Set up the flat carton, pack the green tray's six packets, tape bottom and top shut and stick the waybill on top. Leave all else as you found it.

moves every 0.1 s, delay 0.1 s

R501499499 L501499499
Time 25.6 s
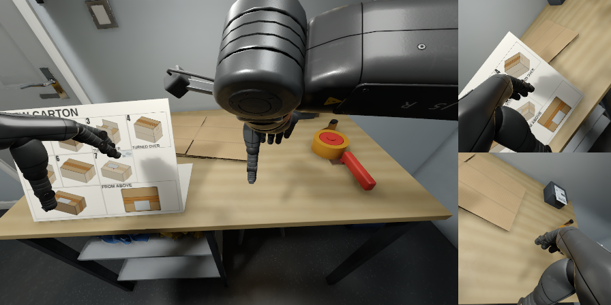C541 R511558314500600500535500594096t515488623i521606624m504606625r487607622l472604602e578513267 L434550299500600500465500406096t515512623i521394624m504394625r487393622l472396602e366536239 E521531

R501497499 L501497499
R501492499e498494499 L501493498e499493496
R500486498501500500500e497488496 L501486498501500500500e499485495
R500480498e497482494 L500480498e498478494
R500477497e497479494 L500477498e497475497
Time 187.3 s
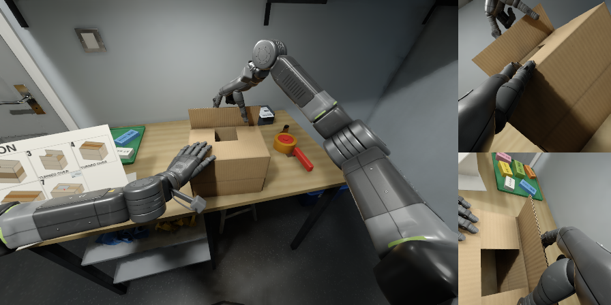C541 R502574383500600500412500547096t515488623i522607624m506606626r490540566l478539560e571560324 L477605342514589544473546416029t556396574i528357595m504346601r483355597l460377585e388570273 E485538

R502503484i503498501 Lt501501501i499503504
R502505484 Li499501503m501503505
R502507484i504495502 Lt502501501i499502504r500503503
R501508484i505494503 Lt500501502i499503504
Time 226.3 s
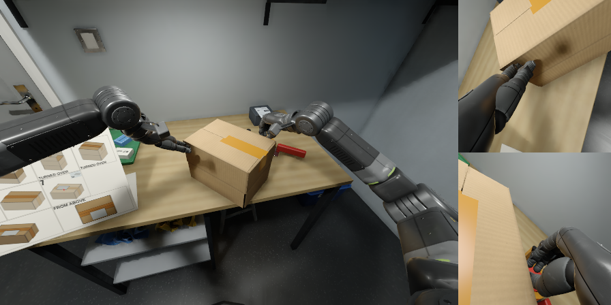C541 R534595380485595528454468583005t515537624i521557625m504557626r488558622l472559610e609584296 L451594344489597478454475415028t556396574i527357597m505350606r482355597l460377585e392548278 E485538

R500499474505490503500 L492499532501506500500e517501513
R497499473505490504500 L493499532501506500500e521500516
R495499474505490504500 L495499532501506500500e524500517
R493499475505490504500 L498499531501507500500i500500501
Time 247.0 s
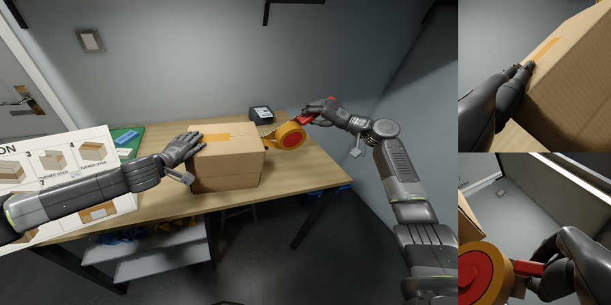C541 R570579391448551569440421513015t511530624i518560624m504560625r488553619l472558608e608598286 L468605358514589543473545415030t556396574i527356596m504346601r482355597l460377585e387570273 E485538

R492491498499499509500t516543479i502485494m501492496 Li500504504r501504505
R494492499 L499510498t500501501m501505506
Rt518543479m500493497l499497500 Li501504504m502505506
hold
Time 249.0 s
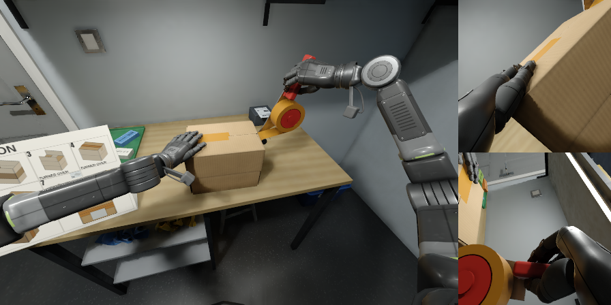C541 R549552390477566572408461507015t512529624i520558624m504559625r488553619l472561609e610575299 L467605358514589543474545415030t557396574i526357597m504347602r482355597l460377585e387570273 E485538

R464483493503500484500l497497500 Lr501504504
R463485493503500483500 Lt501501500
R463487493503500483500 Lt499500501i502503504r502504504
R463489493503500483500
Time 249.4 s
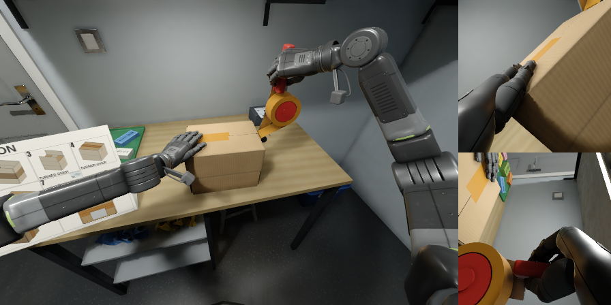C541 R536546387498566575401491505015t513530624i520559625m504559625r488553619l471562610e600565310 L467605358514589543474545415030t557397574i527356597m504346602r482355597l460377585e387570273 E485538

R463492493504500484500 Lt499500501
R462493493504499483500 Li502502502m503505505
R462495493503499483500
R461495493503500483500 Lr501504505
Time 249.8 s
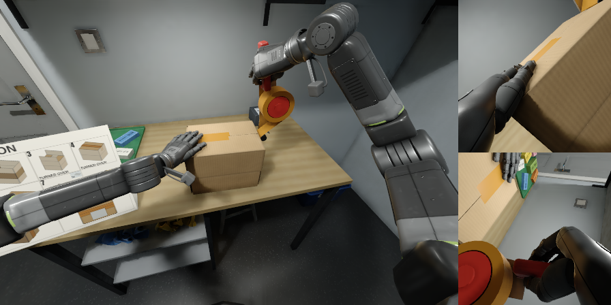C541 R524544385515560578402518505015t514530624i520560625m504560625r488553619l471561610e589557318 L468605358514589543475545415030t557396574i527356597m504346602r482355597l460377585e387570273 E485538

R461497492503500484500 Lt498500501i502503503
R461497492503500485500 Li501504504
R460499492503500488500t516541478i500483493r500499500l499496499 Lt498500501
R459500492502500492500 Lm503505506
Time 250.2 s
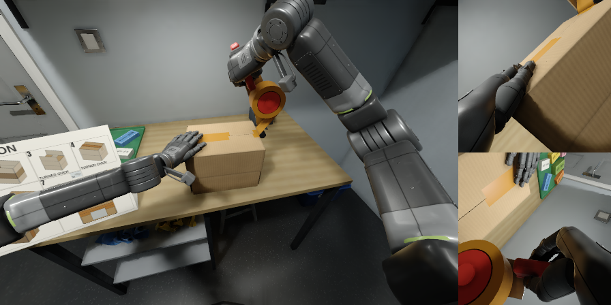C541 R511543383529551581409541507015t514530624i520561625m504560625r488553620l471561610e576551323 L468605358514589543474545415030t555396574i527357597m504346602r482355597l460377585e388570273 E485538

R459501492501500497500
R460503492499500500500
R463504494499500501500t515540479i499481492r500498499l499496499
R463504495 Lm503505505
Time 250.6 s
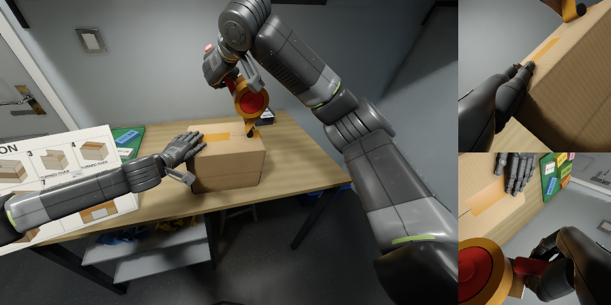C541 R496543380532548581412546507014t516532624i521562625m504560625r488553620l471560609e563547326 L468605358514589543474545415030t555396574i527357597m505346602r483355597l460377585e388570273 E485538

R463504495
R463504495 Lr501504504
R463504494500500502500i499481493l500496499 Lm503505505
R463504495
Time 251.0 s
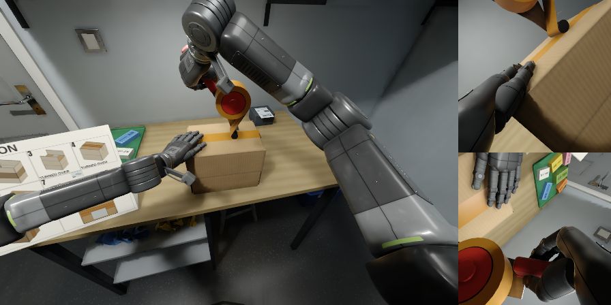C541 R483543378532548582412547507014t515531624i520562625m504560625r488553619l471559609e554545326 L468605358514589543474545415030t555396574i527357597m505347602r483355597l460377585e388570273 E485538

R463504495
R463503495499500502500t514539480l501496499
R471503495 Lr500504504
R484503498 Lt499500500
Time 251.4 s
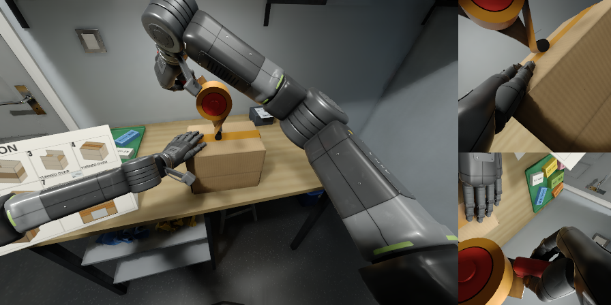C541 R468543376533548581412548507014t515532624i519562625m504560625r488553619l471559609e539542325 L468605358514589543474545415030t555396574i527357597m505347602r483355597l460377585e389570273 E485538

Lm502505506
Lr500504505
Rl502495499 Lt498499501i500503504
R503502501 Lt498499501
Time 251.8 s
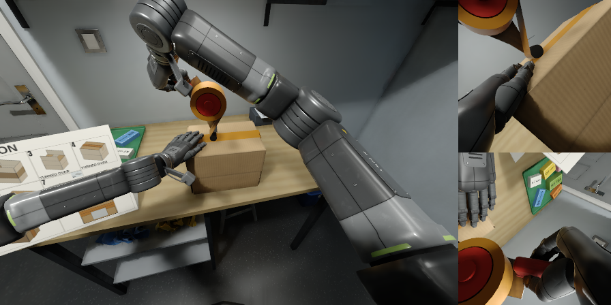C541 R467543375533548581412548507014t515532624i519562625m504560625r488553619l471559609e537542324 L468605358514589543474545415029t554396574i527356597m505346602r483355597l460377585e388570273 E485538

R512495503500500504500e515499502 Lm502505505
R523487505499500507500 Lt499500500i500503503
R532483507498500512500 Lt500501500i501502502r500504504
R536486507497500517500t509536482i501477491m501490495l501498499 Lt500501500i501503503r500504504
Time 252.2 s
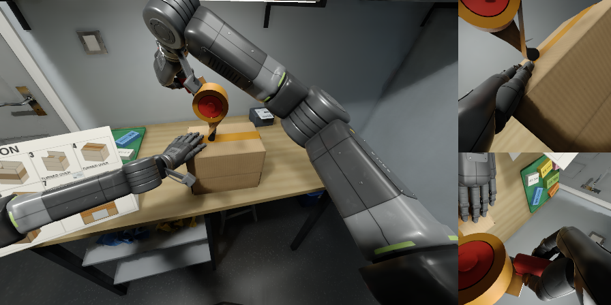C541 R473540377529551581409541506013t520535623i519565626m503562626r488552619l472555608e545542326 L468606358514589543474545415029t553395574i527356597m505346602r483355597l460377585e389571273 E485538

R537488507497500520500t506533484i501474490l501500500 Li500504504
R538488507497500521500i500472489r500499500l500503501 Lt502501501
R537486506497500521500t501532484r500500501 Lt504501501m501506506
R538486506497501521500
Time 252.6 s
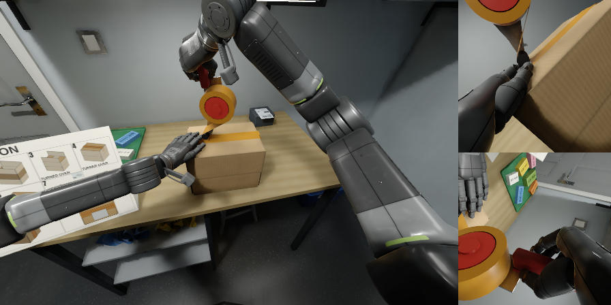C541 R487536379513561578401516505012t525536623i524566626m504560625r488551619l473557609e561549326 L468606358514589543474545415029t553396574i527357597m505347602r483355597l460377585e388571273 E485538

R542489506497501521500t498533483r500502501 Lt502501500
R547492507497500520500t496533484i496472488m500493496r500504501
R551494508496500520500 Lm502506506
R552496508496500520500t495533484i494472488r501500500l500499500 Lt500501501
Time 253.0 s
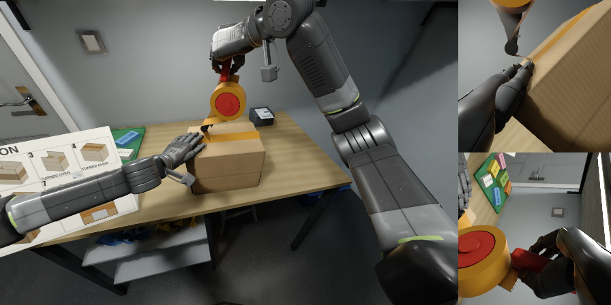C541 R504533382496565576401488505012t524533624i532563625m504557623r488555621l473558609e577558323 L468606358514589543474545415029t554396574i527357597m505347602r483355597l460377585e388571273 E485538

R552496508496500520500t497536482i488474489m501496498r500497499l502498499 Lt500500501m501506507
R552497508497500520500
R552497508497500520500t499537481l503497499
R553498508496500520500i494474489r500501500l503499500 Lt502501500m502506506
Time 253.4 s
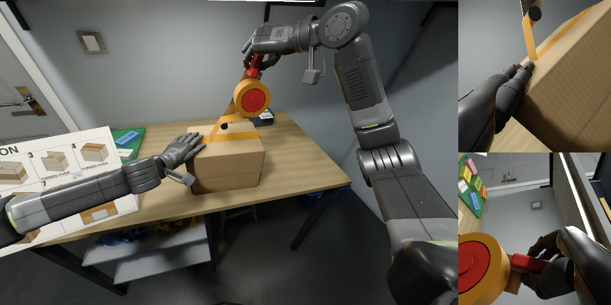C541 R523533386477565573408461506012t519533624i524564626m504558624r488552620l473557608e591568316 L468606358514589543474545415029t554396575i526357597m504347602r482355597l460377585e388571273 E485538

R555499509496500519500
R554500509497500517500 Li500503503
R538500506498501511500r500499500l502499499
Li500503504
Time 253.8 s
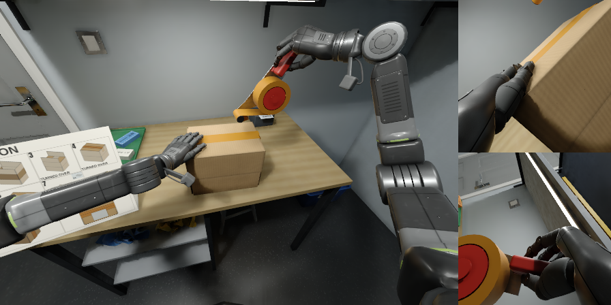C541 R543533389463561570419442508012t519532625i529561625m505557624r488553620l475559609e599574309 L467606358514589543474545415029t554396574i526357597m504347602r482355597l460377585e388571273 E485538

Lt502501500
Ri491475488r500501500l501501500
hold
Li501502503m502505506
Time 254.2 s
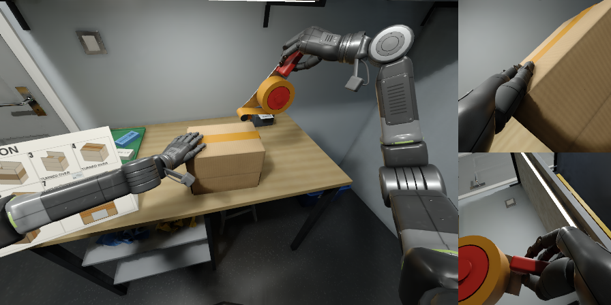C541 R543533389463561570419441508012t518532624i525562625m504557624r488553620l475560609e599574309 L468606358514589543474545415029t554396574i527356597m504347602r482355597l460377585e388571273 E485538

R501500500499500501500i495475489m500496498r500498500 L501509498t501501500
R509509507495504504500 L501499498496500502500i500503503
R518520514490509508500t503537481i496476489l501501500 L501488498496499502500i500506506
R524527518486512510500i498476490r500502501 L501478498t500499500i500505505
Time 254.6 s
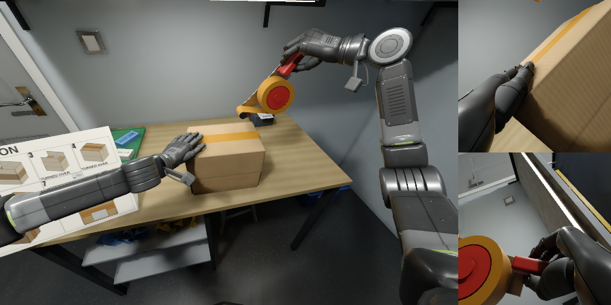C541 R545535391463563569422439513013t516532624i521563625m503558624r488553620l475560609e600575309 L468605358514590542474544414029t554396574i527358598m505348604r482356599l460377585e388570273 E485538

R525527517486512510500e510508491 L500473495498499501500t500499500i500500499m502504504r500500501
R524525516487512510500 L496473483i500496496m499498497r500497497e492482497
R523526516487512510500i501477491m502493497l498502500 L492478470499499500500t501500500i500496495m498495495
R523525516487512510500 L489481461m498495494r500498497
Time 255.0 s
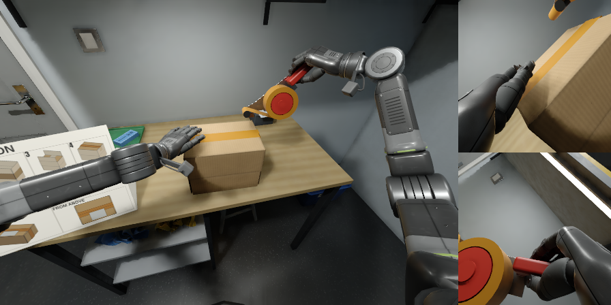C541 R555546397465570562435434537013t513532624i519563625m503559625r488555621l475561609e603578304 L467594353512591540475542413026t555396574i527358599m506351606r482357600l460377585e386563272 E485538

R523527517486512510500 L489485460i500499499r500497496
R522526517486512510500t507538481i496476489 L492491472t499500500r500497496
R521525516486512510500 L497496488t501500500
R519524514486512510500i494476489m500495497l501499500 Lt499500500
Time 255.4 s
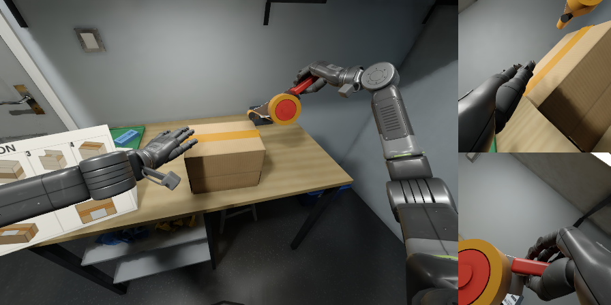C541 R564558404464576554451436559012t515532624i527561625m505558625r488555621l473563609e604580303 L464590341512591540475542413029t555396574i527356597m504347602r483358601l460377585e380560266 E485538

R518523513486512510500i491475488m500496498
R515521511487512510500
R514520510486512510500t508538481i496477490
R513520509486512510500 Lt501500500
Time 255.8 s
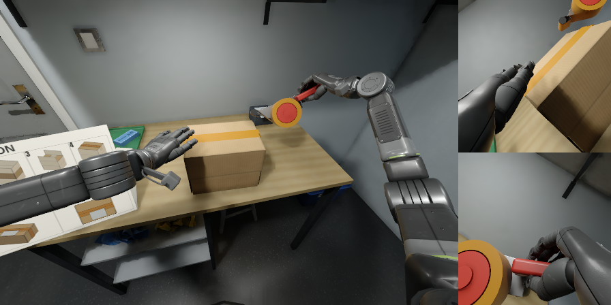C541 R572569410462581544473444578013t514532624i523561625m505558625r488555621l473563609e603581303 L464590341512591540475541412029t555396574i527356597m504347602r483358601l460377585e380560266 E485538

R513519508486512510500 L499499498
R513519508487512510500
R513519508487512510500
R511519507486512510500
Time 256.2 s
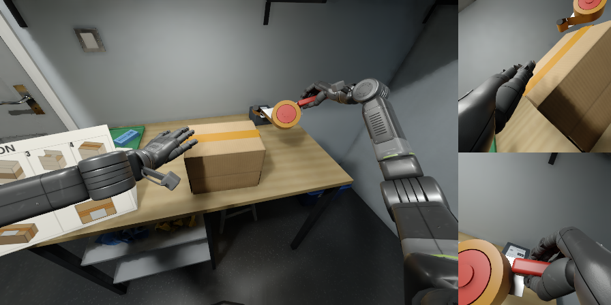C541 R577577413458583537491456589013t514532624i521562625m505559625r488555621l473562609e602581304 L464590341512591540475541412029t556396574i527356597m504347602r483358601l460377585e380560266 E485538

R508520506486512510500
R505521505486512510500
R503523503486512510500
R499523500487512510500
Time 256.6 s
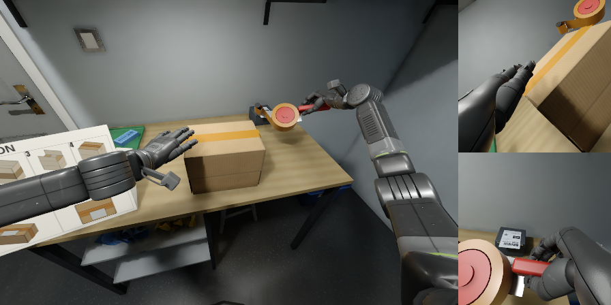C541 R580587416451583527513476596013t514532624i521562625m505559625r488555621l473562609e599580306 L464590341512591540475541412029t556396574i527356597m504347602r483358601l460377585e380560265 E485538

R494525498487512510500
R487528494487512510500
R482530491487512511500
R478532489486512511500
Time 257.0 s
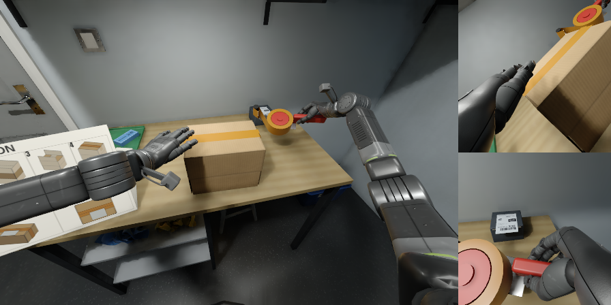C541 R575599415445581521531496595013t514532624i521562625m505559625r488555621l473562609e597585305 L464590341512591540475541412029t556396574i527356597m504347602r483358601l460377585e380560265 E485538

R476533488486511511500
R476533488488510508500e495513496
R479533488490509505500
R486533491494506498500
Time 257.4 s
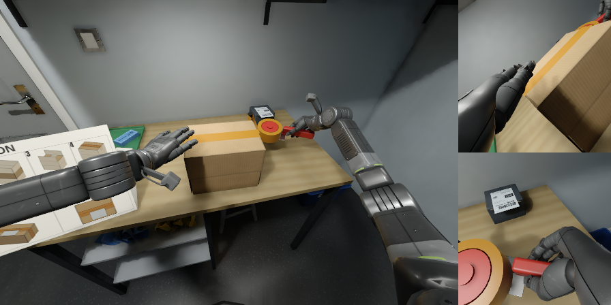C541 R567613410439578516543515589013t514532624i521562625m505559625r488555621l473562609e595590304 L464590341512591540475541412029t556396574i527356597m504347602r483358601l460377585e380560265 E485538

R492533494497503492500
R496531496500500489500
R498527498501499490500
R499522498
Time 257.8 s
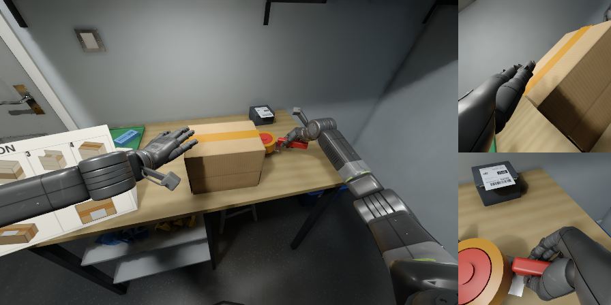C541 R565627409450585515547511588013t514532624i521562625m505559625r488555621l473562609e593595302 L464590341512591540475541412029t556396574i527356597m504347602r483358601l460377585e380560266 E485538

R500517499501499498500t507529488i499482493m500496498
R500511498t502510497i499494498m500498499
Rt499499500i499500500m500500499l500501500
Rt498498500i499500500m500501500r500501500l500501500
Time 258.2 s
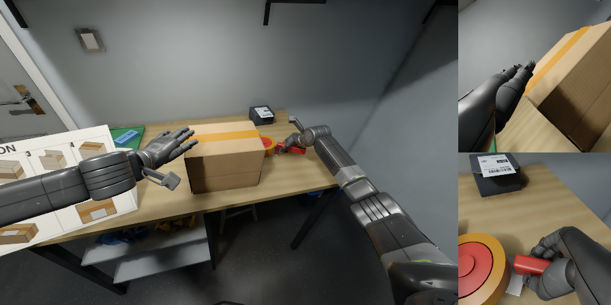C541 R565632409451586516546510588015t516532624i521565625m504560626r488555622l473563609e592596302 L464590341512591540475541412029t556396574i527356597m504347602r483358601l460377585e380560266 E485538

Rt498497500i500501500m501502500r500502500l500502500
R499498499t499498500i500501500m501502500r500503500l500503500
Rt499493500i500505500m500506500r500505500l500506500
Rt500490500i500511499m500511499r500519500l500511500
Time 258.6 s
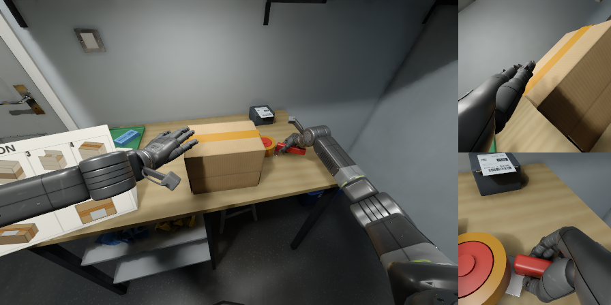C541 R565632409452586516546510588022t514528624i521567626m505564626r488558621l473566609e592596302 L464590341512591540475541412029t556396574i527356597m504347602r483358601l460377585e380560266 E485538

Rt500490500i500513499m499513499r500519500l500511500
Rt501495500i500506500m499512499r500517500l500507500
Ri500500501m499504500r500513499 L499499499
Ri500496500m500499500r500509499
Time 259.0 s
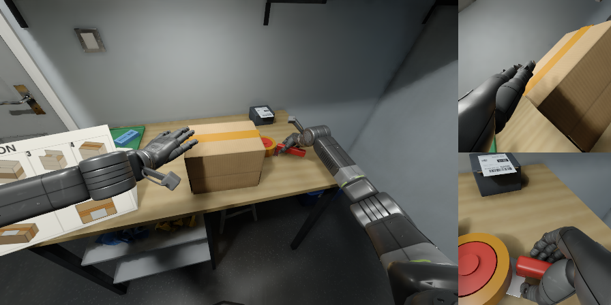C541 R565632409452586516546510588043t515520624i521577625m504578625r488577621l473577609e592596302 L464590341512591540475541412029t556396574i527356597m504347602r483358601l460377585e380560266 E485538

Ri500497500
Rm500498500r500504501
Rr499503501
Rr499502502
Rr499500501
Rr499498501
R500494499r499496501
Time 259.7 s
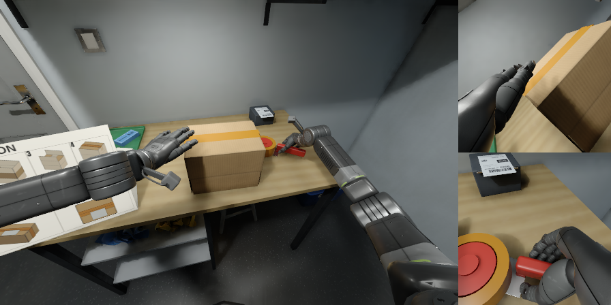C541 R565632409452586516546510588040t515520624i521574625m504575625r488582621l473577609e592596302 L464590341512591540475541412029t556396574i527356597m504347602r483358601l460377585e380560266 E485538

R500483499500499500500r499495501
R500471500500498500500r500495501
R500465500500498500500r500497500
R500462500500498500500
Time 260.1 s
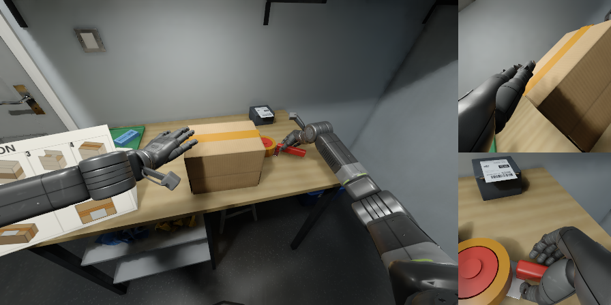C541 R565625409452586515545510589040t515520624i521574625m504575625r487576622l473577609e593593303 L464590341512591540475541412029t556396574i527356597m504347602r483358601l460377585e380560266 E485538

R499459499r500499499
R499455499
R500454499
R500462499
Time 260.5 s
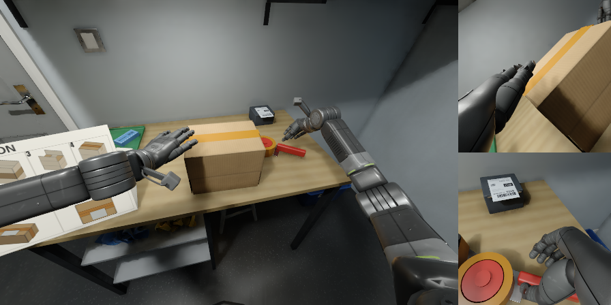C541 R565609409452586514544510589040t515519624i521574625m504574625r487575621l473577609e594587306 L464590341512591540475541412029t556396574i527356597m504347602r483358601l460377585e380560266 E485538

R500479499
hold
hold
hold
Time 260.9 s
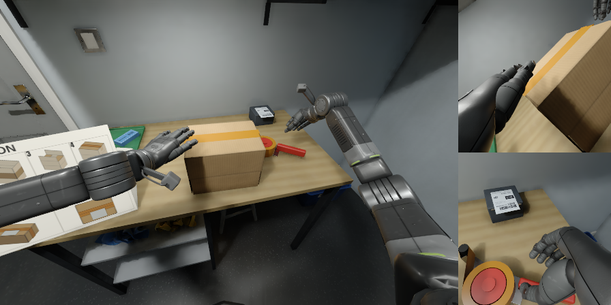C541 R566602410452586514544510589040t515519624i521574625m504574625r487575621l473577609e594585308 L464590341512591540475541412029t556396574i527356597m504347602r483358601l460377585e380560266 E485538

Ri500501500
Rt515505501i500511500m500504502r500501500
Rt541527493i502532496m500524504r499513502l498504500
Rt551548477i504551486m500550497r498538498l494516497
Rt537563461i505554474m501564482r496556486l491528491
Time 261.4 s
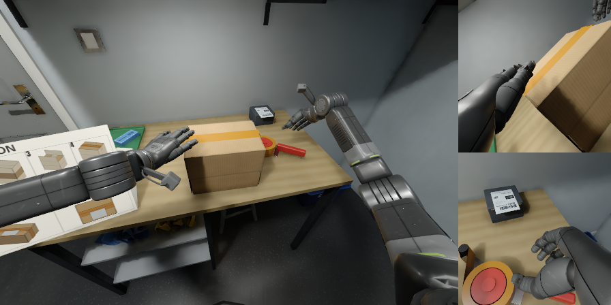C541 R565602410451586514544510589044t543533623i522595624m504589629r487582623l472579609e594585308 L464590341512591540475541412029t556396574i527356597m504347602r483358601l460377585e380560266 E485538

Rt502563454i503533480m501554473r496553476l491535482
Rt488540470i501514489l493529481
Rt484520486i501507493r499513488
Rt492505498i501506494r500505495l498508492
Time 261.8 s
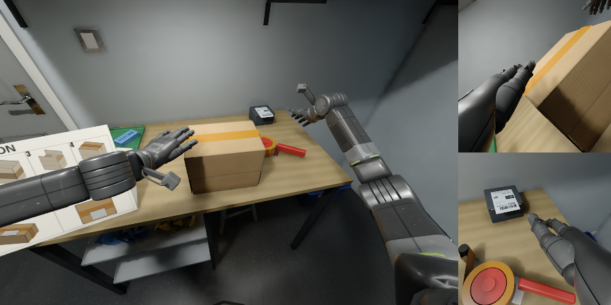C541 R565602410451586514544510589029t561601576i526638602m505652604r482641601l461618591e594585307 L464590341512591540475541412029t556396574i527356597m504347602r483358601l460377585e380560266 E485538

R497498496501500501500 L499499499500499499500
R489496486503500507500t498500501e512508488 L499499501500497493500
R480495474505500514500t499500500l500501499 L500500503499495486500
R475494465507499518500 L500501503498494482500
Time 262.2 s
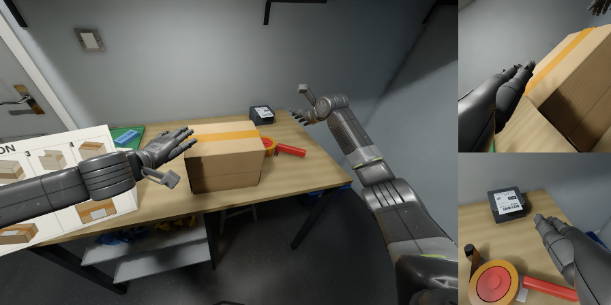C541 R563601407447583517543510590030t555603575i527644597m505653602r482645598l460622585e596586306 L464590341516590540480542412029t556396574i527356597m504347602r483358601l460377585e380561265 E485538

R474493463507499519500t500501499 L500500503498494481500e497515492
R473493464507499520500 L499501504499494480500
R472494464507499520500 L499501505499494480500
R472495465507499519500 L499502504498494481500
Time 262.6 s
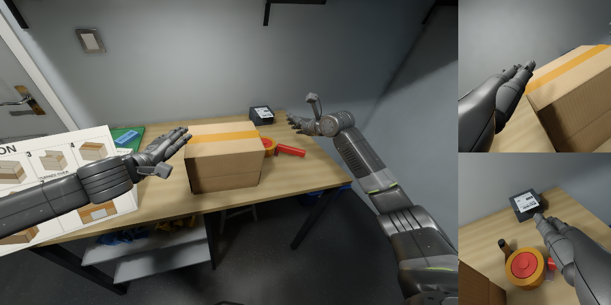C541 R550599392426562524540512591029t556604574i527644597m505653602r482645598l460623585e605598290 L465591344538583540501543410029t556396574i527357597m504347602r483358601l460377585e379570262 E485538

R472494464507499519500t501500500 L500501504498494481500
R473494465507499520500 L501502504499494480500
R473495465507499520500 L501502504499494481500e502520494
R472495465507499519500 L501502503498494481500e503519494
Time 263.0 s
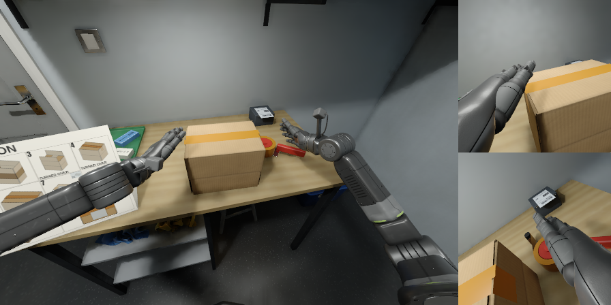C541 R539596379412538529536513593030t557603574i527644597m505653602r482645598l460623585e605608277 L466591346556572542519538409029t556396574i527357597m504347602r483358601l460377585e379578259 E485538

R472495465507499519500t498501500 L500501504498493481500
R472494466507500519500 L500502504498493481500
R473495468507500518500 L501502504499494481500
R481496478505500513500t501500500 L501502503499494480500
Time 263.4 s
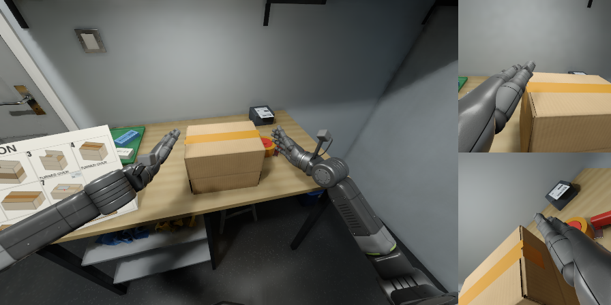C541 R528593366406512531532513594029t555604574i527644597m505653602r482645598l460623585e596620264 L467592348568557545536528411029t556396574i527357597m504347602r483358601l460377585e382587257 E485538

R491498489 L501502504499494480500
L501503504498494481500e511524494
R500500499500499500500t499500500 L502503505498494481500e512523495
L503502504498493481500e515525494
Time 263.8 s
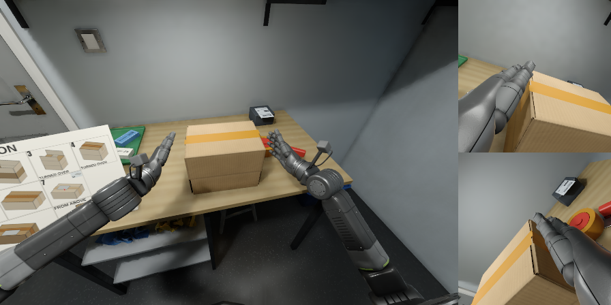C541 R526593363405506531532512594030t557603574i527644597m505653602r482645598l460623585e594623261 L468592350577541549547517413029t556396574i527357597m504347602r483358601l460377585e385594255 E485538

L503502504498493481500e518527493
L503502504499494481500e519528493
Rt498501500 L502504504499494481500e521528492
Rt501500500 L502503504498494481500
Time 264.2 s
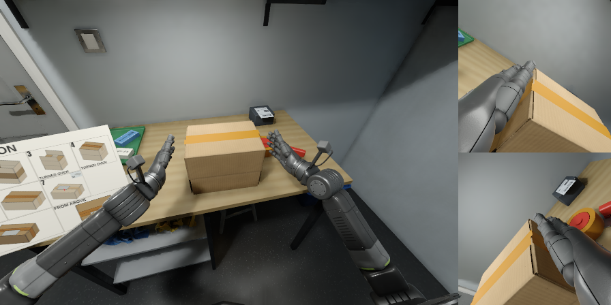C541 R526593363405506530531513594029t555604574i527644597m505653602r482645598l460623585e595622261 L469592352580519556558499418029t556396574i527357597m504347602r483358601l460377585e393607251 E485538

L502502503498494482500
Rt501500500 L502501502499496488500
Rt499500500
Rt500499500 L499499500
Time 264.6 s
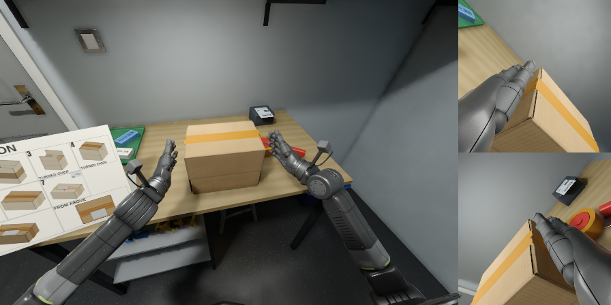C541 R526593363405506530531512594030t557604574i527644597m505653602r482645598l460623585e595622261 L470593353579507560561487422029t556396574i527357597m504347602r483358601l460377585e399613249 E485538

R499499500t500500501
Rt498501500
Rt498501500
Rt500501500
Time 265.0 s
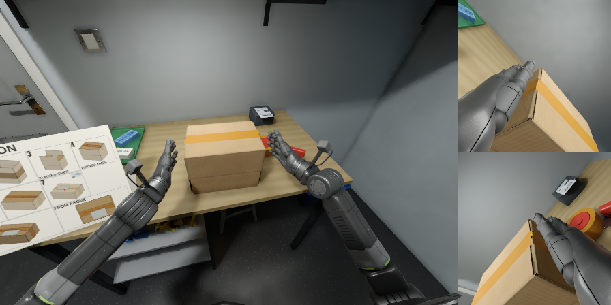C541 R526593363405506530531512594029t556604574i527644597m505653602r482645598l460623585e595622262 L470593353579507561561487422029t556396574i527357597m504347602r483358601l460377585e399614249 E485538

Rt499500500
R500499500t499500500
hold
Rt500501500
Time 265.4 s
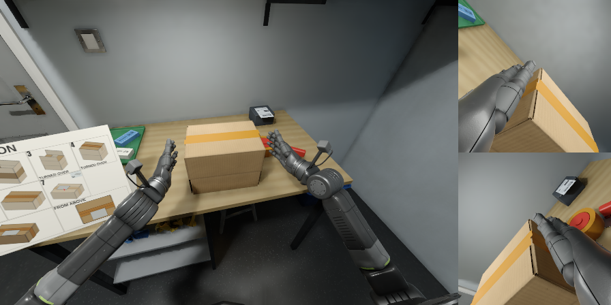C541 R526593363405506530531512594030t556603574i527644597m505653602r482645598l460623585e595622262 L470593353579507561561487422029t556396574i527357597m504347602r483358601l460377585e399614249 E485538

hold
Rt499500500
R494504502503500501500t500499500 L503503504503500500500
R485512507508501501500t500500501 L510510512507500501500
